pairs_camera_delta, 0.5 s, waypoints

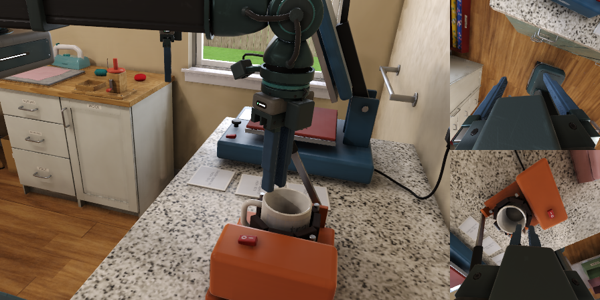R 74 46 543, -4 90 44, -79 24 -57, 14. L -169 -227 1073, -5 90 44, 12 45 -89, 80. Camera 454, 4 -90 -44

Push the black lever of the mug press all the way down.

R: position x=+20 y=-7 z=+16 rotation rx=+3.8 ry=-5.1 rz=-4.2 grip=-11 | L: position x=+0 y=+1 z=+0
